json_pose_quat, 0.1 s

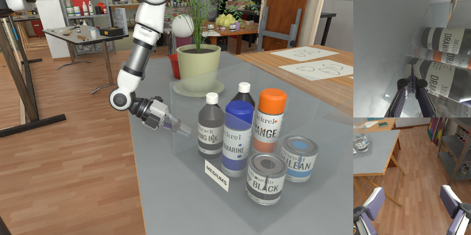R 598 -332 1005, 64 66 -38, 70 -71 -5, 96. L 441 483 850, 80 31 -51, 49 15 86, 0. Camera 713 -59 1237, -43 76 -49, 88 47 -4
{"right": {"position": [0.598, -0.332, 1.005], "rotation": [0.230, -0.775, -0.301, -0.505], "gripper": 0.096}, "left": {"position": [0.441, 0.483, 0.850], "rotation": [0.274, 0.505, 0.707, 0.412], "gripper": 0.000}}

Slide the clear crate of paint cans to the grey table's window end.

{"right": {"position": [0.597, -0.332, 1.005], "rotation": [0.230, -0.775, -0.302, -0.506]}, "left": {"position": [0.472, 0.476, 0.850], "rotation": [0.283, 0.508, 0.694, 0.424]}}
